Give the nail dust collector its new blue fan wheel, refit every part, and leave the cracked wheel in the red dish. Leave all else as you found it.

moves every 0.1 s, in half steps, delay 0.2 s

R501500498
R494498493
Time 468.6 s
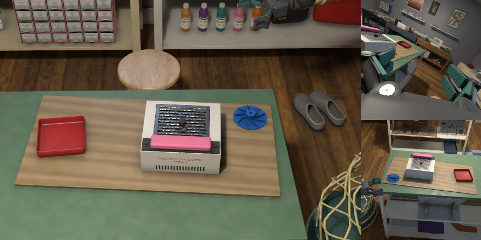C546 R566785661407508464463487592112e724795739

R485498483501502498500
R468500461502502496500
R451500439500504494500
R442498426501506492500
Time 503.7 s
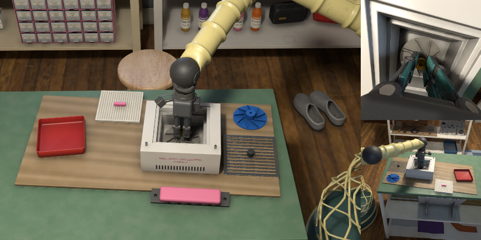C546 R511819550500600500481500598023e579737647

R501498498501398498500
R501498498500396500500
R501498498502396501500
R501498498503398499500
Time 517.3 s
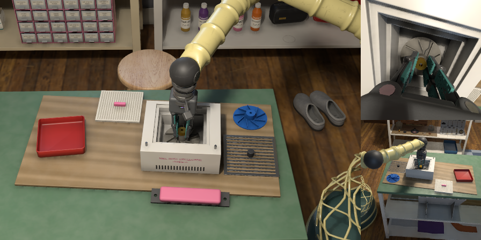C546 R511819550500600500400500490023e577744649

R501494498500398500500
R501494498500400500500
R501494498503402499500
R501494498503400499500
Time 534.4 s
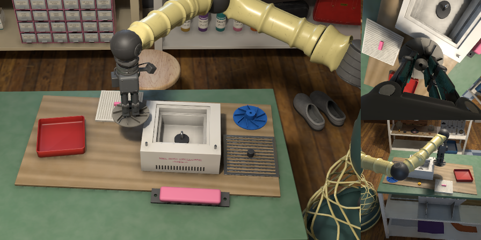C546 R465798552502600500513500401028e536759645

R402514501500512504500
R402518503500512504500e473510435
R403526504501512503500e475510429
R406534503501512503500e476512426
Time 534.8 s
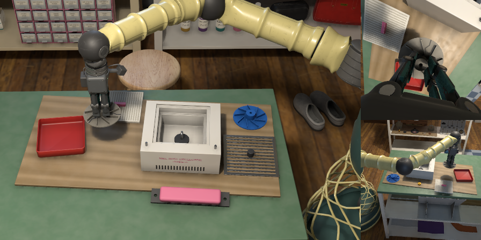C546 R443801553501600499504499400028e530759631

R415538502500512504500
R424544501500510504500
R441548502501508503500
R461546499
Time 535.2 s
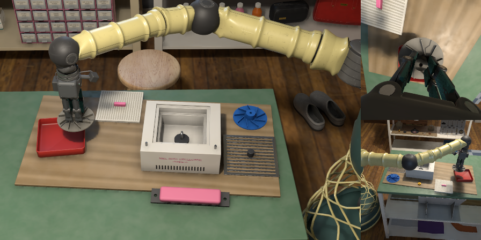C546 R421810554501600499495499400028e525762614

R481534499501502503500
R494522500501502503500
R500508500
hold
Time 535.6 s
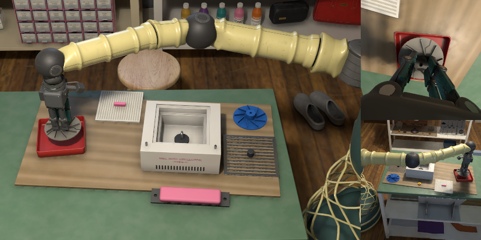C546 R415819555500600500492500400028e523766607

hold
hold
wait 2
R503496497
hold
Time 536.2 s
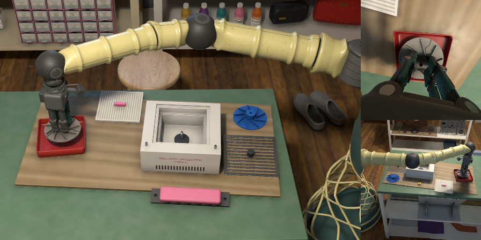C546 R415819555500600500492500400028e523766607

hold
R500498500
hold
R501504498
R497512497
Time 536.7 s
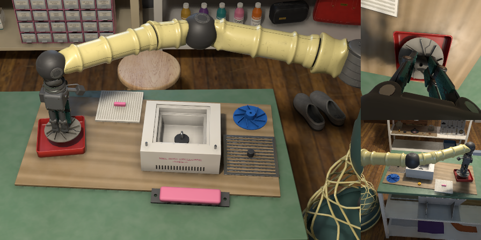C546 R415819554500600500492500400028e523766607

R494522498
R494534498
R497536497
R499530497
